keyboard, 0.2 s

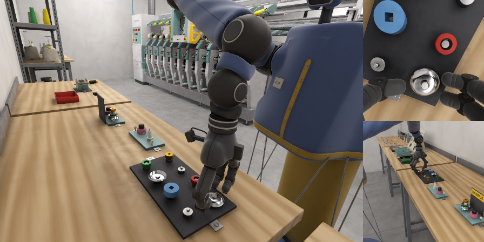R 94 339 387, 0 100 0, 57 -1 82, 50, tips 0 -37 160, 15 35 161, -15 35 161. Camera 365, 2 36 93, 100 -5 0

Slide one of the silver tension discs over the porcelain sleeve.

> f8
